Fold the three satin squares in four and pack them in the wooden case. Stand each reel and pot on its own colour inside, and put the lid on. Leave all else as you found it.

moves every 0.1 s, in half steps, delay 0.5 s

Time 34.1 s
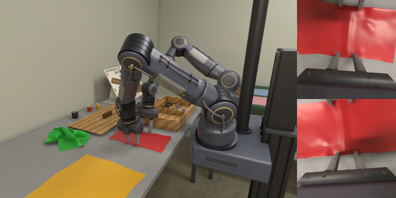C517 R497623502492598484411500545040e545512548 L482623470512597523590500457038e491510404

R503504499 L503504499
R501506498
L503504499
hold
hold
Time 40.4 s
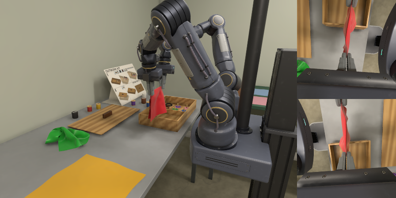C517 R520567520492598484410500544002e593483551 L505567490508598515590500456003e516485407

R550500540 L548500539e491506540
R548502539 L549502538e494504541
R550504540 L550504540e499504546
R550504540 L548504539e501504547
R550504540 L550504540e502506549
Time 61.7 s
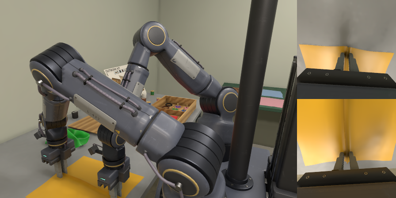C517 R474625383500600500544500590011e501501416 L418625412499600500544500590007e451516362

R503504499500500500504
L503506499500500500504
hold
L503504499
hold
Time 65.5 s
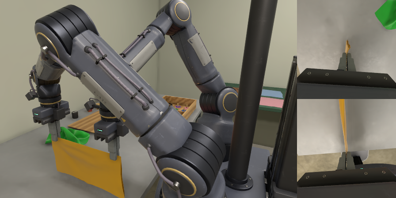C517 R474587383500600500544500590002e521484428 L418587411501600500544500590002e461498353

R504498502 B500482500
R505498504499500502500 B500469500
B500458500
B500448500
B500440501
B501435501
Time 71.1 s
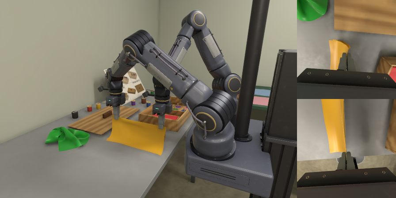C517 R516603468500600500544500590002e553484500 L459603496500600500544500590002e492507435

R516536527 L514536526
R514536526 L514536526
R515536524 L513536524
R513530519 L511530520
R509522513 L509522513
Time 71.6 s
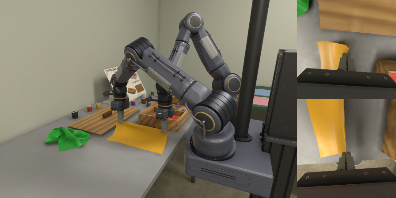C517 R520612476500600500544500590002e550486502 L463612504500600500544500590002e492514443

R504512506 L506510507
hold
hold
R503498499
hold
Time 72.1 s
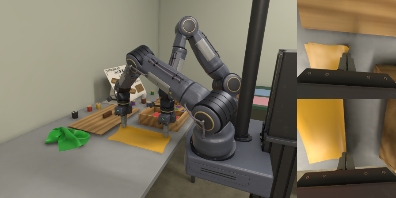C517 R523622483500600500544500590002e544490501 L466622511500600499544500590002e493521450

hold
hold
L501500498
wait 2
L501498498
hold
R502500501500502500518 L501498498500500500518
L502498501
R504500506 L504498506
R508498512501500498500 L508498512502502501500
R511498518 L511498518
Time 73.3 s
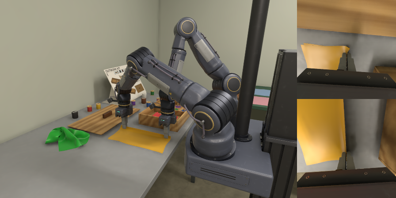C517 R523623484500600500544500590002e543491500 L467623511500600500544500590002e493522451

R513498524 L515496524
R513496524 L515496524
R510494518 L510494518
R507482510 L507480510
R504458502 L505458502
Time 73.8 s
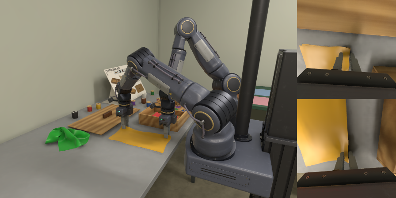C517 R524623486501600500544500590019e544491501 L468623513500600500544500590020e493522451

R503444499502498501500 L503444499500502500500
R501448498502494501500e550476531 L501446498500506500500
R498462499499486502500e536486532 L499460493502514501500
R495474502499476502500 L496474485503524503500e488482473
R492484503501468503500 L494484471503532503500e483480464
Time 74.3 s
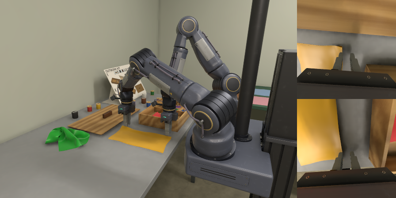C517 R526621490501600500544500590020e546489506 L470620518500600500545500590020e495523454

R489488506501466503500 L492488459503534503500
R486488507500466504500 L492488450505534502500
R485490509500466504500 L492490446505534502500
R482492510500466504500 L489490438503534503500
R480494511500466504500 L490490434503534503500
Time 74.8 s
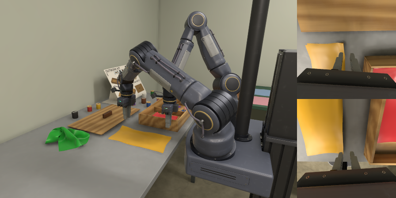C517 R526610491499600500533500594020e558483512 L470610516498600502556499583020e495517450

R479494512500466504500 L492492435503534503500
R479494512501466503500 L494494436503532503500
R479494512501466503500 L496496441503534503500
R477496512500466504500 L499496445505534502500
R478498510498466504500 L503496451505534502500
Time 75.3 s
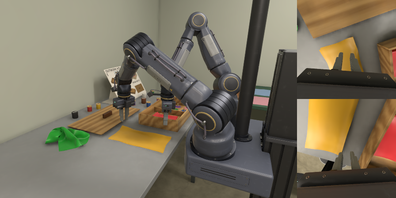C517 R521608493496600499502501600020e560484517 L467608502497600506578499562020e492509437

R480500511498466504500 L507498459505534502500
R481500509498466504500 L512500468504534502500
R479502508498466504500 L515504472504534500500
R477506507498466504500 L517506473507534499500
R477510507497466503500 L520510470507534499500
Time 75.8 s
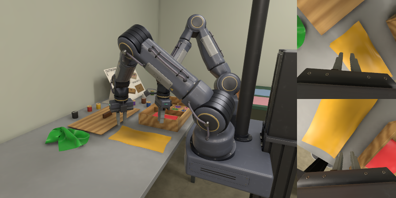C517 R515607496493600498472500596020e560486523 L465607487496599511593499536020e489503422

R475514506497468503500 L522512471506534501500
R474516508497468503500 L524516471506534501500
R475518506498466504500 L525518474507532499500
R473520505498466505500 L528520473505534498500
R473522505496466505500 L529520476505534498500
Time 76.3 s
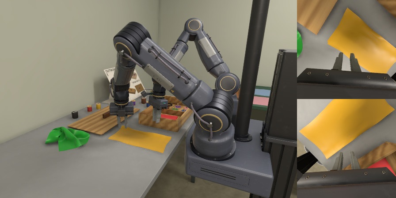C517 R510608499492599494444501583020e559490529 L469608479500599517600499506020e488502411

R473524507497466503500 L530524476507534499500
R475522506498470504500 L531522481506530501500
R480518504498476504500 L526518486504524500500e487520481
R488510501499486502500 L518510490503514499500
R496504500
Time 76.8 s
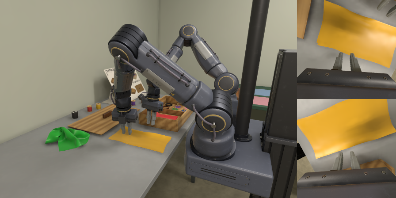C517 R502613500492599488422501562020e554497536 L475612472506598521597499475020e485504402

R500500500
L502498501
hold
hold
R501502498500500500516 L503504499502500501513
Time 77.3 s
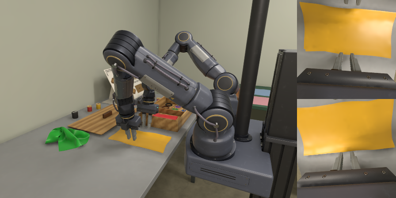C517 R497617502493599485410500545020e550506541 L481617469512597523590500456020e482509397

R501506498 L504508500503500499500
R499512497499498502500 L504514500505500498500
R500516496 L504516502506500496500
R500518496 L504520502506500496500
R498516495 L505518504506500496500
R498514495 L504514502505500498500
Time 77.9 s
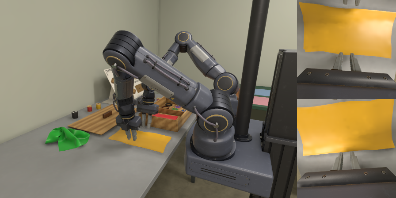C517 R497618502493599485411500545020e549506541 L481618469511596524590500456020e482509397

R499510497 L504510502505500498500
hold
hold
hold
R503500499 L502500501
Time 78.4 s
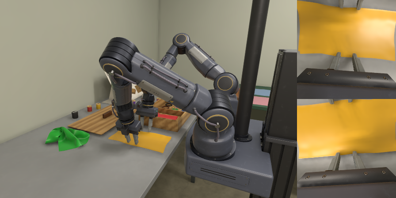C517 R496622501492598484410500544036e547508541 L481622469515595529590500456033e480513395

R503502499 L502502501
R503504499 L502504501
R501504498 L502504501
R501504498 L504504502
R501504498
R501504498 L504504500
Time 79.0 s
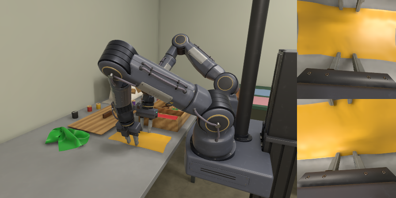C517 R496623501492598484410500544036e546509540 L482624470515594531590500456033e479515394

R501504498
R501504498
hold
L503504499
hold
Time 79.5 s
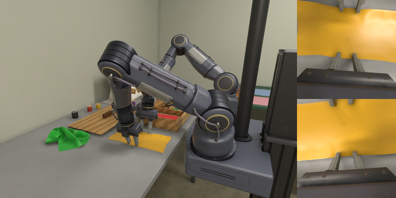C517 R496625500492598484410500544036e545510540 L482624470515594531590500456033e478515395

hold
R502504501500500500493 L503504499500500500493
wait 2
R503502499500500500493 L503504499498502499493
hold
R502504501500500500493 L503504499500500500493
hold
R502502501500500500494 L505504498500500500495
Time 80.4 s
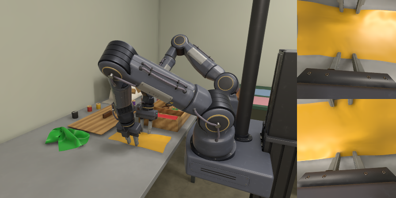C517 R496625500492598484410500544029e544510540 L482624470515594531590501456026e478515395

hold
R503504499500500500497 L503504497498500499497
hold
R504504500500500500497 L503504499
hold
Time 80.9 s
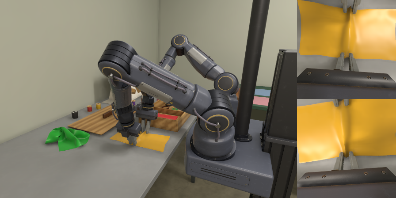C517 R496625500492598484410500544015e544510540 L481624470514594531590501456013e478515395

hold
hold
hold
R502502501500500500504
hold
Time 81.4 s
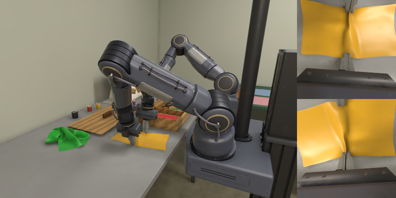C517 R496625500492598484410500544002e544510540 L482625470515594531590500456000e478515396

R502504501
hold
hold
hold
hold
hold
hold
hold
hold
hold
hold
hold
hold
hold
R504502502
hold
R503504499
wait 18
L503506499
hold
L503504499
hold
hold
L503498499500500500540
L502496496
L502492496
L502488496
L502486496497500503500
L505488494492500503500
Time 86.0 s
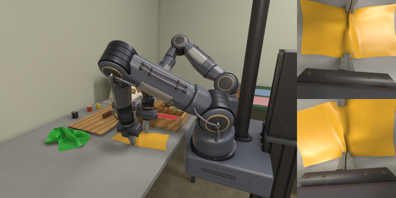C517 R496625500492598484410499544002e545510540 L482625470515594531590500456000e478515396

L510490492492500503500
L513492491492500503500
L513494491494500504500
L512496492494500504500
hold
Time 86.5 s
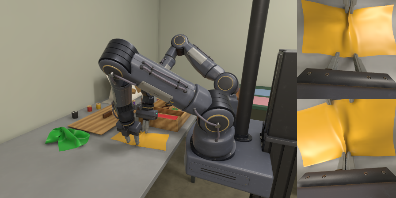C517 R496625500492598484410499544002e545510540 L482623469514594530590500456040e479513395

L503498499
hold
hold
L502500501497498501503
L503500503495496502500
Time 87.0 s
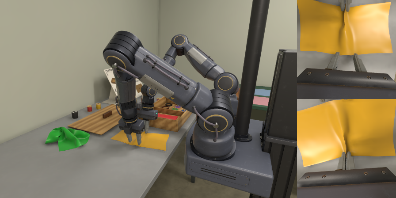C517 R496625500492598484410499544002e545510540 L484621467511596524590500456040e482509398

L506500507492494503500
L505500509489492506500
L505500509487492505500
L504500506487492505500
L503500503487490505500
L503502503486492507500
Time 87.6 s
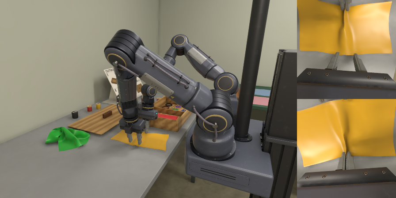C517 R496625500492598484410499544002e545510540 L485621467510597522590500457040e483508400

L504504502489494506500
L502508501494496504500
L501510498
L500510500497500501500
hold
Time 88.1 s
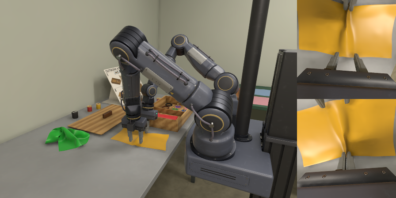C517 R496625500492598484410499544002e545510540 L485621469505599511593499464043e485505410

hold
hold
hold
L503502499
L503504499
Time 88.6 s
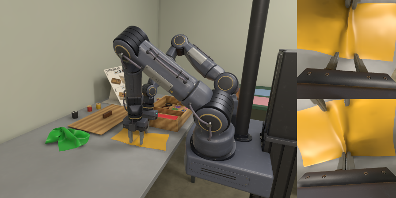C517 R496625500492598484410499544002e545510540 L485623470502600505594500467043e486505416

L503504499
L503504499
L502504501500500500497
L500504500
L500504500
L501506498500500500509
L501504498
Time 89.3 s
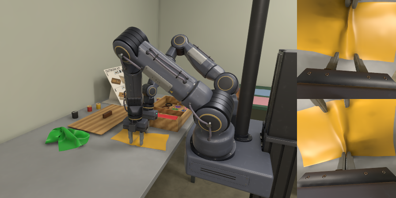C517 R496625500492598484410499544002e545510540 L485624470502600505594500467043e486506417

hold
hold
hold
hold
hold
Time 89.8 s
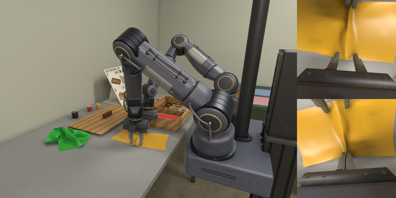C517 R496625500492598484410499544002e544510540 L485625470502600505594500467040e486506417

L503504499500500500493
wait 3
L501504498500500500493
hold
L501502498500500500493
hold
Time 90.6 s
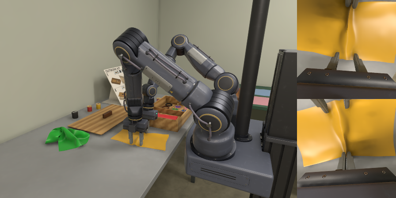C517 R496625500492598484410499544002e545510540 L485625470502600505594500467035e486506417

L503504499502500501493
hold
L501504498500500500494
L501504498
L501504498500500500497
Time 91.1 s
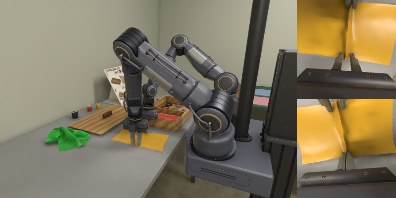C517 R496625500492598484410499544002e545510540 L485625470502600504594500467022e486506417

hold
L503504497500500500497
hold
hold
L501504498501500498504
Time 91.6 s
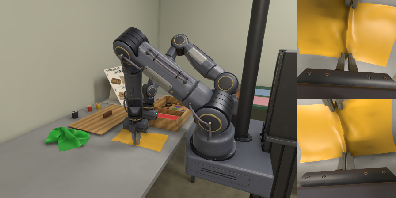C517 R496625500492598484410499544002e545510540 L485625470502600505594500467004e486506417

hold
L502504496500500500500
hold
hold
hold
hold
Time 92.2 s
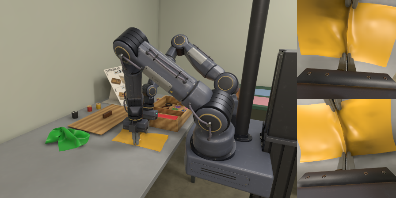C517 R496625500492598484410499544002e545510540 L485625470502600505594500467002e486506417

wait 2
R504492500 L501492498
R504478500 L501478498500502500500
R504458500 L501458498
R505444498501502498500 L501446498500504500500
R505440498 L499440502500504500500
R503440497 L499440502500504500500
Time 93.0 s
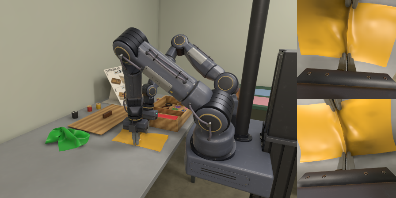C517 R496625500492598484410500544002e545510540 L485625470502600505594500467003e486506417

R503440499 L499438502500504500500
R503440499 L499440502500506500500
R502438501 L498438504500506500500
R503436503 L498438504500504500500
R505436504 L499436506500504500500
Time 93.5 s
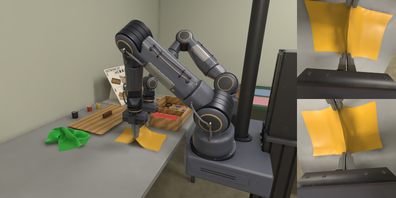C517 R497613500492599485410500544002e550504540 L485613470502600505593500464003e489501412

R504436506 L501436507501504498500
R505438509 L502438510503504499500
R505442509 L501442512502504501500
R507448510 L502448514500506500500
R508452512 L503452517
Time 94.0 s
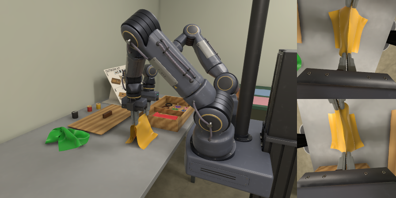C517 R497597501492599485410500544002e559497539 L484597471502600505592500460003e494494405

R508456521 L505458522
R511458529 L509458528503500499500
R513460539 L513460539
R516460547 L516460547
R519466555 L519464555
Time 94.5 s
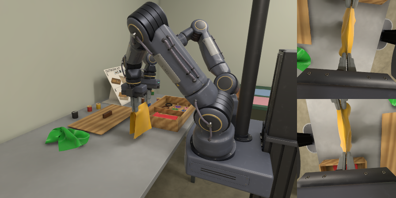C517 R498582503492599485410500544002e568491538 L484582474503600506590500456003e499490402

R520470557 L521470556
R520476557 L520476557502500501500
R519482555 L521482556e492514542
R519490555 L520490553
R520494553 L520496553
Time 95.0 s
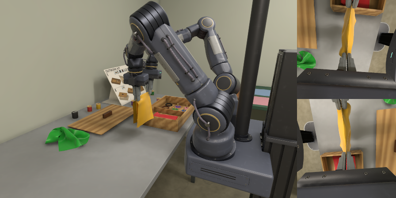C517 R501572513492599485410500544002e577487538 L487572484504600507590500456003e500489406

R521498551e518506513 L521500551
R521500551 L521500551
R520500553 L521500551
R521500551 L521500551
R523500552 L522500554
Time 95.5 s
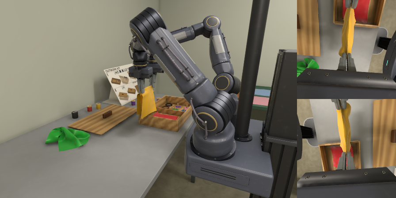C517 R506567528492598484410500544002e585486539 L492567499504600507590500456003e499492417

R523500552 L522500554
R524500555 L522500554
R524500555 L524500553
R524500555 L525502555
R523502552 L523502552
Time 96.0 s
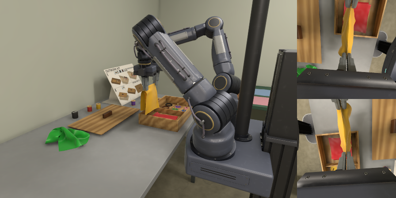C517 R511567542493598484410500544002e589487541 L497568513504600507590500456003e500496430

R520502544 L518502543
R515502531 L515502531
R509500515 L509502515
hold
L501498498503500499500
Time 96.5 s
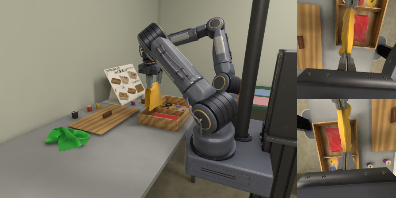C517 R517568556492598484410500544002e593488542 L503568527504600507590500456003e504501444

hold
hold
hold
hold
R502498496 L500498496
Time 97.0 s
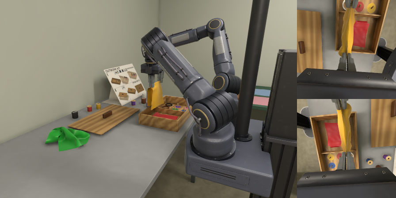C517 R519568562493599485410500544002e593489543 L505569533504600507590500456003e507504451

R501498494
hold
L502498496
hold
hold
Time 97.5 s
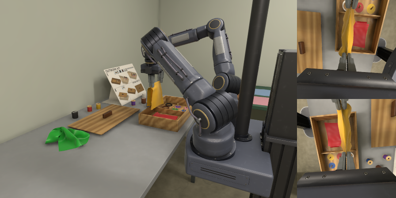C517 R519569562493599485410500544002e593489543 L505569534504600508590500456003e506504450

hold
hold
hold
hold
hold
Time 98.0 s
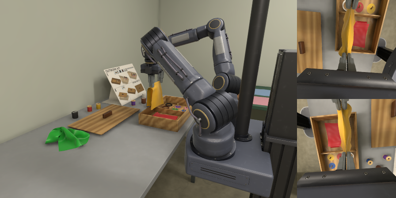C517 R519568562493599485410500544002e593488543 L505569533504600508590500456003e506504450

hold
R501506498 L502508496
R501516498 L499516497
R498528499 L496528498
R496534500 L496534500
R493538501 L496538500499502502500
R490536502 L490534502
R484534506 L484532506
R478532510 L476532509
R478528510 L476530509
R485528504 L485530504
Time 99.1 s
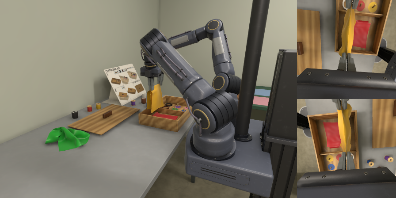C517 R518574562493599484410500544002e592490545 L504574534504600508590500456003e505506451

R502528495 L504528495
R521526488 L521526488
R532520484 L530520483
R532514482 L532514482e495496491
R533508480 L533510480
